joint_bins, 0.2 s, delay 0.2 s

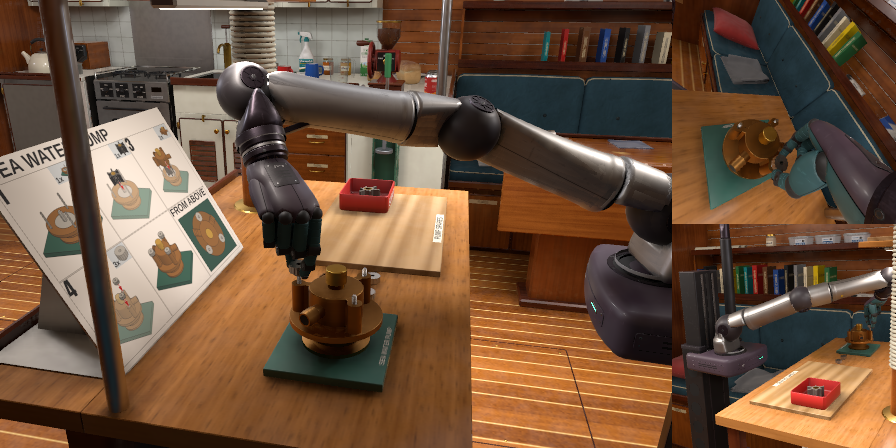R joints -13 69 71 24 -26 106 -92, 568 339 123, 0 0 -100, -73 69 0, 10, tips 15 29 124, 16 63 125, 7 45 63, -10 43 56, -22 42 51. Torso joints 580. Base. Camera 342 964 432, 25 -90 -36, -96 -27 1

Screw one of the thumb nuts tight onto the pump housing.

129 128 128 130 128 126 128 1 128 128 128 128 128 128 128 128 128 128 128 128 128 128 128 128 128 128 128
